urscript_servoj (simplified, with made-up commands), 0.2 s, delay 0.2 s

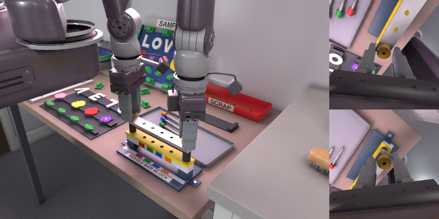R joints 31 11 69 100 -53 0 -115, 253 -308 895, -1 0 -100, -69 -72 0, 36. L joints -59 40 34 92 -1 13 169, 251 -125 897, 1 -1 -100, -94 -33 0, 36. Torso joints 820. Base. Camera -152 -597 1239, 66 58 -48, 66 -75 1
right: servoj([0.5464, 0.1991, 1.2094, 1.7376, -0.9277, 0.0047, -1.9995])
right: rq_move(158)
left: servoj([-1.0255, 0.7042, 0.5866, 1.6080, -0.0096, 0.2328, 2.9439])
left: rq_move(157)
set_torso([0.820])
set_base([0.000, 0.000, 0.0000])

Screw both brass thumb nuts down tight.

right: servoj([0.5521, 0.1969, 1.2141, 1.7374, -0.9119, -0.0038, -1.9826])
right: rq_move(255)
left: servoj([-1.0243, 0.7059, 0.5876, 1.6068, -0.0054, 0.2292, 2.8958])
left: rq_move(255)
set_base([0.000, 0.000, 0.0001])
